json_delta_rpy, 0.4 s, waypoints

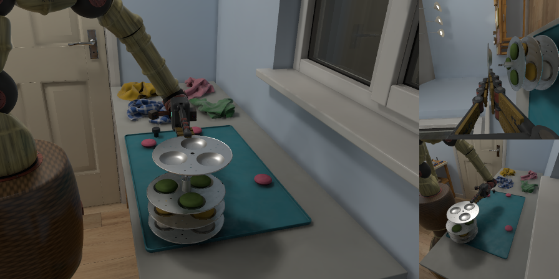R 469 -170 206, -30 -95 -1, 0 1 -100, 2. Base. Camera 94 -964 617, 44 79 -43, 88 -48 3

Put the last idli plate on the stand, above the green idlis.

{"arm": {"position": {"x": -13.0, "y": -17.4, "z": -9.7}, "rotation": {"roll": -0.5, "pitch": -0.1, "yaw": -6.7}, "grip": 0.00}, "base": {"forward": -0.1, "left": 0.2, "turn_left": 0.0}}
